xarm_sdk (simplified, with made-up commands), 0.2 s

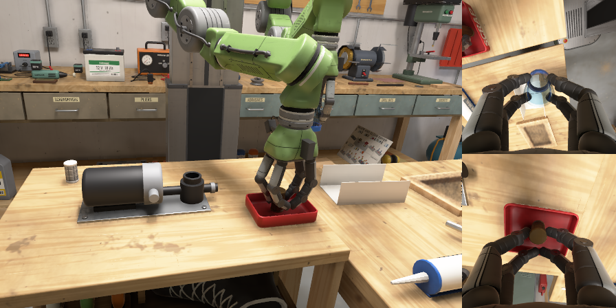R 625 18 37, 0 0 -100, -18 98 0, 21, tips 18 -20 146, 18 18 146, -18 7 143, -18 -7 143. L 437 160 152, 0 0 -100, -97 26 0, 24, tips 19 20 145, 18 -20 145, -18 -20 145, -18 20 145. Base. Camera 1134 -247 348, -89 27 -37, 26 96 6
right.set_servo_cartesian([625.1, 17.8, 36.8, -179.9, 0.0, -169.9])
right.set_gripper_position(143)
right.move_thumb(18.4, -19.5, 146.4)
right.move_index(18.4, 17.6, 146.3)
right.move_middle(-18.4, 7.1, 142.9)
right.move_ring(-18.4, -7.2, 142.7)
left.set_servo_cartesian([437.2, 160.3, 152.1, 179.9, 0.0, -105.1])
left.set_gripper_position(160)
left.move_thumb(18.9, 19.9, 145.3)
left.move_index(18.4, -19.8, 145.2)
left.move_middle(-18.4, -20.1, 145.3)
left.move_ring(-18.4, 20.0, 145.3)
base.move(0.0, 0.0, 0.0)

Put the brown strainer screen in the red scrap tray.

right.set_servo_cartesian([624.5, 17.4, 34.7, -180.0, 0.1, -169.9])
right.set_gripper_position(155)
right.move_thumb(18.4, -20.5, 146.4)
right.move_index(18.4, 19.2, 146.3)
right.move_middle(-18.4, 8.5, 142.9)
right.move_ring(-18.4, -8.7, 142.7)
left.set_servo_cartesian([437.2, 160.4, 152.1, 179.9, 0.1, -105.1])
left.set_gripper_position(59)
left.move_thumb(17.1, -1.7, 136.0)
left.move_index(22.4, 14.2, 127.3)
left.move_middle(-13.4, 12.9, 129.3)
left.move_ring(-14.4, -13.1, 128.3)
